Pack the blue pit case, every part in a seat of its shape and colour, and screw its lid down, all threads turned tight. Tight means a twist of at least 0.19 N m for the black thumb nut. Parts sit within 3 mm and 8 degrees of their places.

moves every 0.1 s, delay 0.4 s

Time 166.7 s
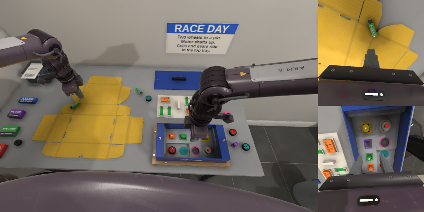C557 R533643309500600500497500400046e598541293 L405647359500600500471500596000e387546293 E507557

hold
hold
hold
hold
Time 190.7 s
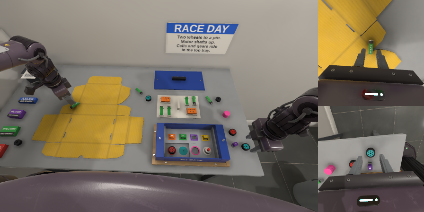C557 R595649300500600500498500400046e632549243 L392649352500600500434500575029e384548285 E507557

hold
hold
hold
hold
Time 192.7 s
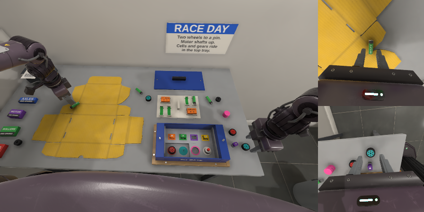C557 R595649300500600500498500400046e632549243 L392649352500600500434500575029e384548285 E507557

hold
hold
hold
hold
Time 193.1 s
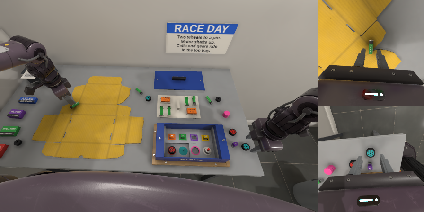C557 R595649300500600500498500400046e632549243 L392649352500600500434500575029e384548285 E507557

hold
hold
hold
hold
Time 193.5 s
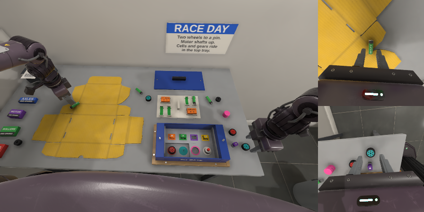C557 R595649300500600500498500400046e632549243 L392649352500600500434500575029e384548285 E507557

hold
hold
hold
hold
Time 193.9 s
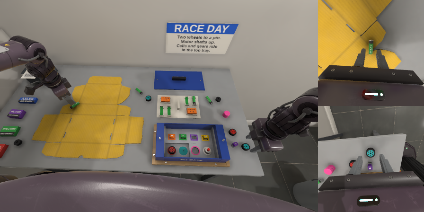C557 R595649300500600500498500400046e632549243 L392649352500600500434500575029e384548285 E507557

hold
hold
hold
hold
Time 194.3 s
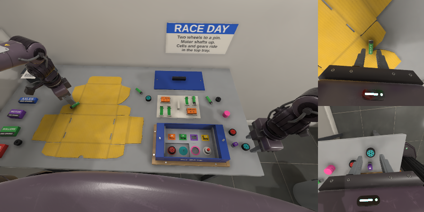C557 R595649300500600500498500400046e632549243 L392649352500600500434500575029e384548285 E507557

hold
hold
hold
hold
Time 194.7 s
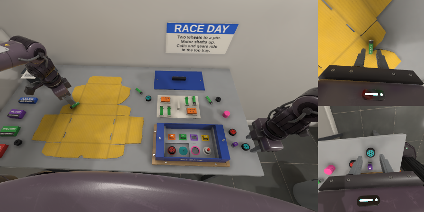C557 R595649300500600500498500400046e632549243 L392649352500600500434500575029e384548285 E507557

hold
hold
hold
hold
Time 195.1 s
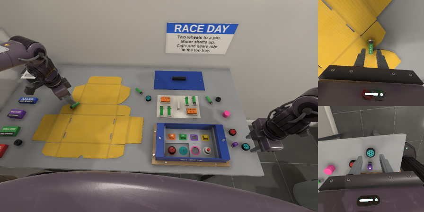C557 R595649300500600500498500400046e632549243 L392649352500600500434500575029e384548285 E507557

hold
hold
hold
hold
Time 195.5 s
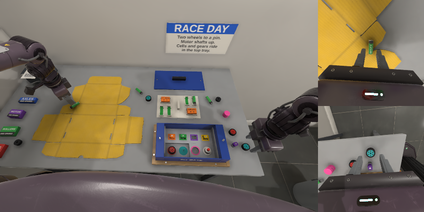C557 R595649300500600500498500400046e632549243 L392649352500600500434500575029e384548285 E507557

hold
hold
hold
hold
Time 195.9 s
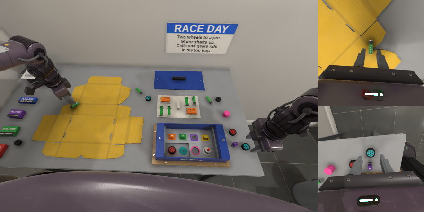C557 R595649300500600500498500400046e632549243 L392649352500600500434500575029e384548285 E507557

hold
hold
hold
hold
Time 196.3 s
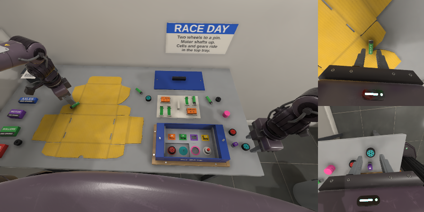C557 R595649300500600500498500400046e632549243 L392649352500600500434500575029e384548285 E507557

hold
hold
hold
hold
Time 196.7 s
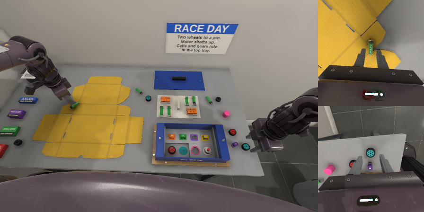C557 R595649300500600500498500400046e632549243 L392649352500600500434500575029e384548285 E507557

hold
hold
hold
hold
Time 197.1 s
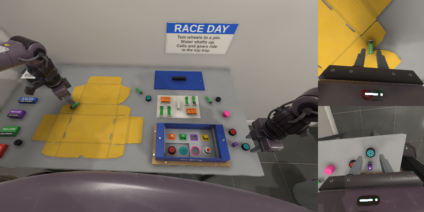C557 R595649300500600500498500400046e632549243 L392649352500600500434500575029e384548285 E507557

hold
hold
hold
hold
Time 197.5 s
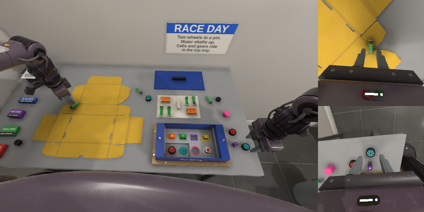C557 R595649300500600500498500400046e632549243 L392649352500600500434500575029e384548285 E507557

hold
hold
hold
hold
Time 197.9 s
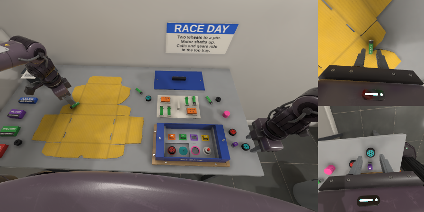C557 R595649300500600500498500400046e632549243 L392649352500600500434500575029e384548285 E507557

hold
hold
hold
hold
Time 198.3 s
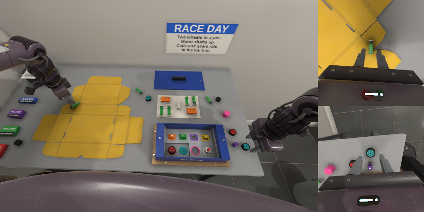C557 R595649300500600500498500400046e632549243 L392649352500600500434500575029e384548285 E507557

hold
hold
hold
hold
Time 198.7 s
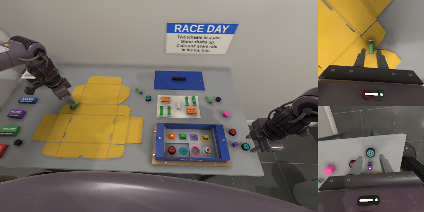C557 R595649300500600500498500400046e632549243 L392649352500600500434500575029e384548285 E507557

hold
hold
hold
hold
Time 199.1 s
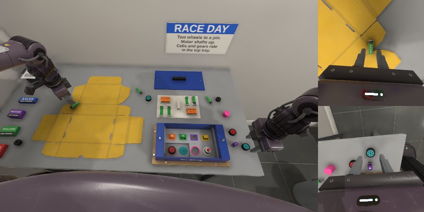C557 R595649300500600500498500400046e632549243 L392649352500600500434500575029e384548285 E507557

hold
hold
hold
hold
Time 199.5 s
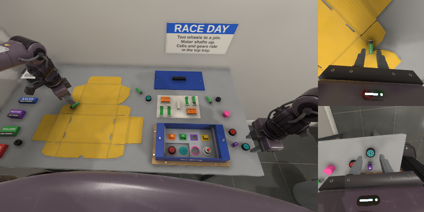C557 R595649300500600500498500400046e632549243 L392649352500600500434500575029e384548285 E507557

hold
hold
hold
hold
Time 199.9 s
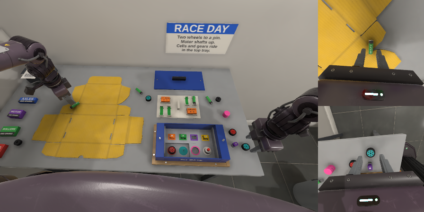C557 R595649300500600500498500400046e632549243 L392649352500600500434500575029e384548285 E507557

hold
hold
hold
hold
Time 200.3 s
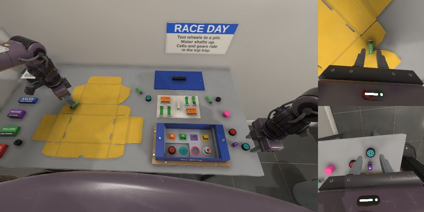C557 R595649300500600500498500400046e632549243 L392649352500600500434500575029e384548285 E507557

hold
hold
hold
hold
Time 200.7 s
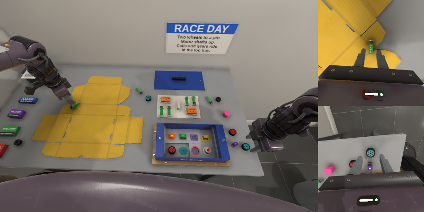C557 R595649300500600500498500400046e632549243 L392649352500600500434500575029e384548285 E507557

hold
hold
hold
hold
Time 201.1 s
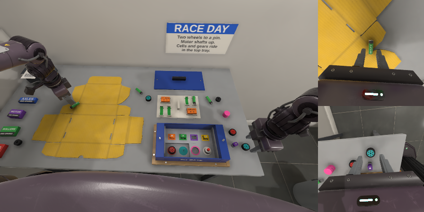C557 R595649300500600500498500400046e632549243 L392649352500600500434500575029e384548285 E507557

hold
hold
hold
hold
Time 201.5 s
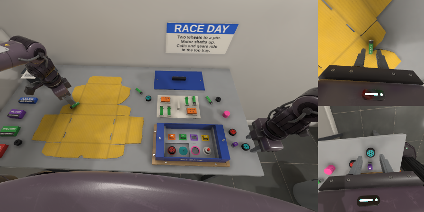C557 R595649300500600500498500400046e632549243 L392649352500600500434500575029e384548285 E507557

hold
hold
hold
hold
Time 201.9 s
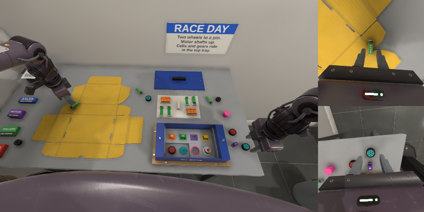C557 R595649300500600500498500400046e632549243 L392649352500600500434500575029e384548285 E507557

hold
hold
hold
hold
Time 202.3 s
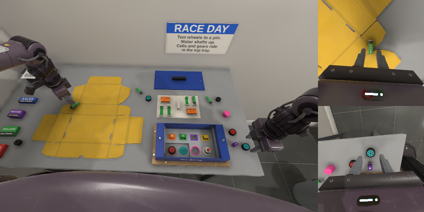C557 R595649300500600500498500400046e632549243 L392649352500600500434500575029e384548285 E507557

hold
hold
hold
hold
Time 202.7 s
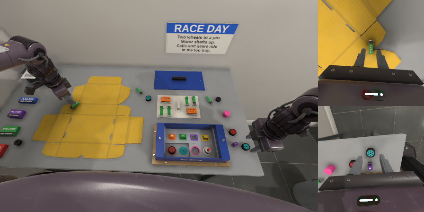C557 R595649300500600500498500400046e632549243 L392649352500600500434500575029e384548285 E507557

hold
hold
hold
hold
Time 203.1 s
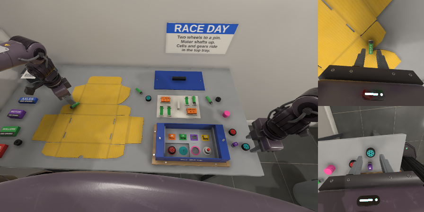C557 R595649300500600500498500400046e632549243 L392649352500600500434500575029e384548285 E507557

hold
hold
hold
hold
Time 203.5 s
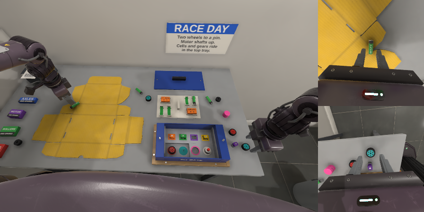C557 R595649300500600500498500400046e632549243 L392649352500600500434500575029e384548285 E507557

hold
hold
hold
hold
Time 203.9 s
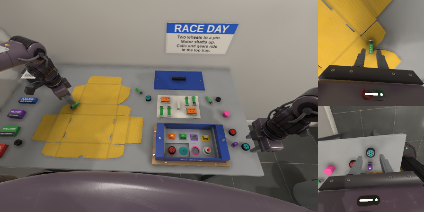C557 R595649300500600500498500400046e632549243 L392649352500600500434500575029e384548285 E507557

R501504500
R501510500
R501518499
R501522500e498508509 Le502501503
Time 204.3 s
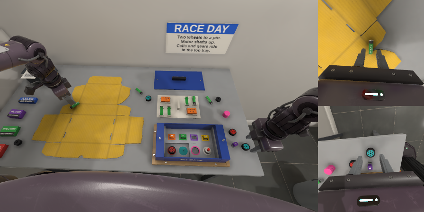C557 R595649300500600500498500400046e632549243 L392649352500600500434500575029e384548285 E507557

R500518499e497509508
R500510499
R500504499
L500499499
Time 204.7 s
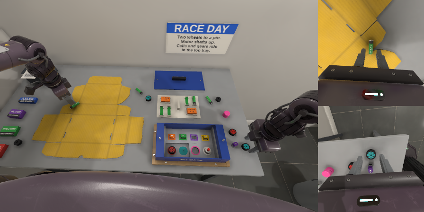C557 R596655300500600500498500400046e631551246 L392649352500600500434500575029e384548285 E507557

hold
R500499500500500500460
R500499500500500500460
R500499499500500500460
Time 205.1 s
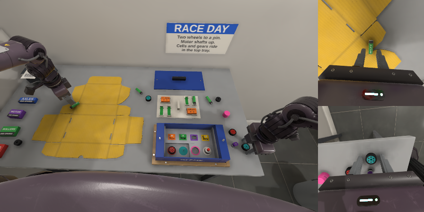C557 R596660300500600500498500400046e631552247 L392649352500600500434500575029e384548285 E507557

R500500499500500500460
hold
hold
hold
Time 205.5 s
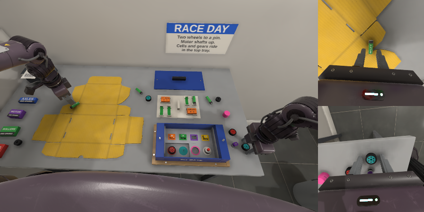C557 R596660300500600500498500400030e631552247 L392649352500600500434500575029e384548285 E507557

hold
hold
hold
hold
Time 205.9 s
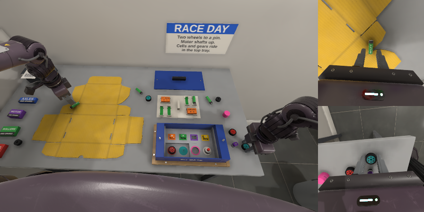C557 R596660300500600500498500400030e631552247 L392649352500600500434500575029e384548285 E507557

hold
hold
hold
hold
